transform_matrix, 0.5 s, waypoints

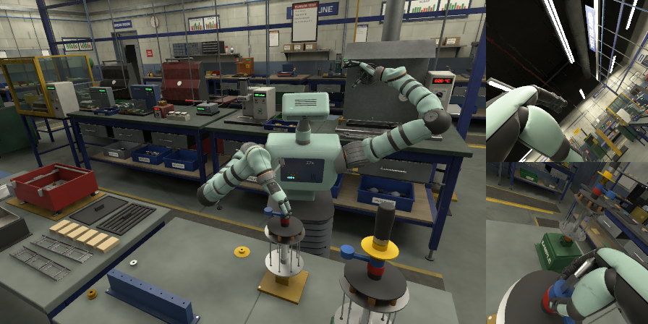R 488 -56 303, -12 25 -96, 90 43 0, 20, tips 13 23 104, 19 55 105, 6 56 105. L -152 209 661, -38 -78 -50, 25 43 -87, 81, tips 13 10 103, 18 -89 104, 3 -90 105. Base. Camera 1262 -27 812, -90 -19 -39, -19 98 -4
right matrix: -0.412 0.903 -0.123 0.488 0.868 0.430 0.248 -0.056 0.277 -0.004 -0.961 0.303; gripper: 0.020; thumb: 0.013 0.023 0.104; index: 0.019 0.055 0.105; middle: 0.006 0.056 0.105
left matrix: -0.889 0.250 -0.382 -0.152 0.456 0.432 -0.778 0.209 -0.030 -0.867 -0.498 0.661; gripper: 0.081; thumb: 0.013 0.010 0.103; index: 0.018 -0.089 0.104; middle: 0.003 -0.090 0.105
base: 0.000 0.000 0.000

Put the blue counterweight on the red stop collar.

right matrix: -0.412 0.902 -0.126 0.488 0.867 0.431 0.249 -0.055 0.279 -0.006 -0.960 0.301; gripper: 0.030; thumb: 0.013 0.017 0.104; index: 0.020 0.061 0.105; middle: 0.006 0.061 0.105
left matrix: -0.889 0.251 -0.382 -0.152 0.456 0.432 -0.778 0.209 -0.030 -0.866 -0.498 0.661
